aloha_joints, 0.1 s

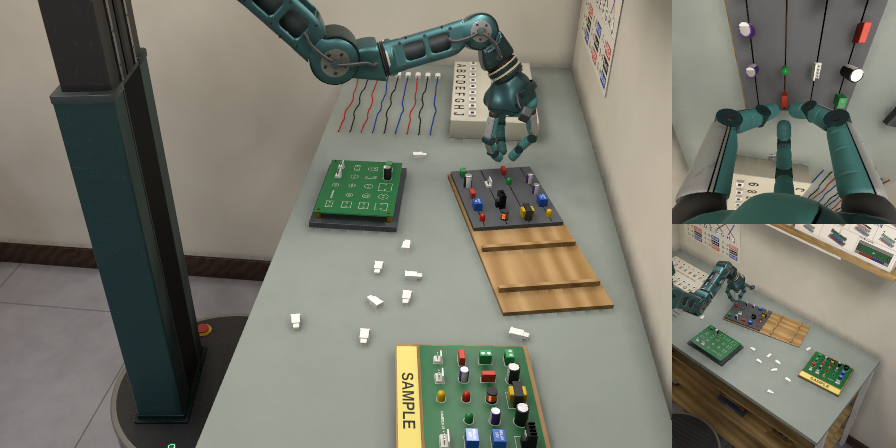R joints -5 36 68 -19 -69 -150, 633 11 61, 0 0 -100, -91 40 0, 15, tips 0 -16 152, 14 8 152, -14 8 153. Torso joints 686. Base. Camera 357 -1232 715, -4 84 -55, 100 2 -4
[-0.080, 0.626, 1.183, -0.336, -1.196, -2.621, 0.10, 0.000, -0.016, 0.152, 0.014, 0.008, 0.152, -0.014, 0.008, 0.153, 0.686, 0.000, 0.000, 0.000]

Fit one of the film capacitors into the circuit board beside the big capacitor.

[-0.082, 0.626, 1.172, -0.346, -1.189, -2.602, 0.10, 0.000, -0.016, 0.152, 0.014, 0.008, 0.152, -0.014, 0.008, 0.153, 0.686, 0.000, 0.000, 0.000]
